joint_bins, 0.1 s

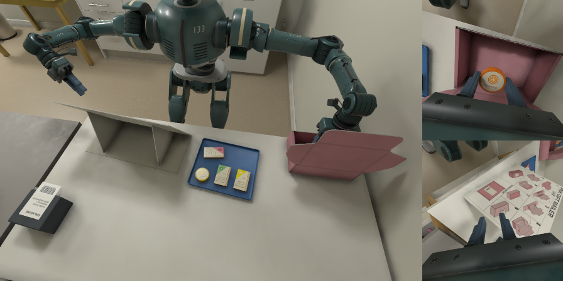R joints 131 112 -115 113 -59 83 -159, 332 -392 179, 31 64 -70, 11 71 69, 30. L joints 61 86 -56 84 88 -95 -1, 388 569 116, 1 -1 -100, -3 100 -1, 53. Torso joints 330. Base. Camera 843 241 738, -54 -11 -83, -18 98 -1

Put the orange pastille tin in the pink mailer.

128 128 128 128 128 128 128 70 128 125 129 113 125 129 116 100 128 128 128 128
